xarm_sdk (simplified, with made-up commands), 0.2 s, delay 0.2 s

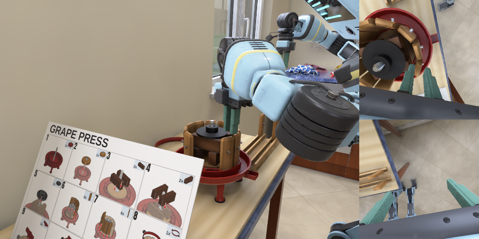R 466 -310 1114, 0 0 -100, 0 -100 0, 110. L 422 370 1015, 1 0 -100, -87 49 0, 19. Base. Camera 149 1008 1264, 55 -78 -31, -82 -57 -1
right.set_servo_cartesian([466.0, -309.5, 1114.3, -180.0, 0.0, 0.0])
right.set_gripper_position(850)
left.set_servo_cartesian([422.1, 370.4, 1015.5, -179.8, 0.3, -119.6])
left.set_gripper_position(147)
base.move(0.0, 0.0, 0.0)

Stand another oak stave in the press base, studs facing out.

right.set_servo_cartesian([466.3, -309.5, 1114.0, -180.0, 0.0, 0.0])
left.set_servo_cartesian([432.5, 289.6, 1018.5, -180.2, 0.2, -114.3])
base.move(-0.1, 0.1, 0.0)
